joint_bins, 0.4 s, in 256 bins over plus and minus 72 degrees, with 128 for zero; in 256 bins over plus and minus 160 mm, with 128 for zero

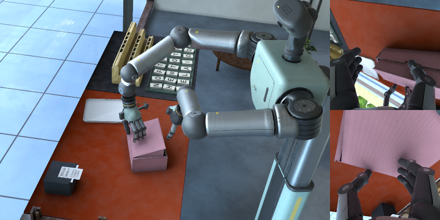R joints 86 29 -112 66 -65 20 5, 591 -212 107, -14 20 -97, -55 80 24, 61, tips 0 -41 145, 23 38 147, 0 38 147, -23 38 147. L joints 77 -7 -103 89 -50 -25 78, 416 -252 132, 19 -45 -88, 19 89 -41, 111, tips 0 65 145, 23 -63 146, 0 -63 147, -23 -63 146. Torso joints 900. Base. Camera 688 1213 1344, -13 -79 -60, -99 10 8

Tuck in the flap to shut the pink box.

130 127 127 142 128 106 141 134 128 129 128 128 127 128 128 128 128 128 128 128 128 127 129 131 126 126 131 224 128 128 128 128 128 128 128 128 128 128 128 128 128 128 128 128
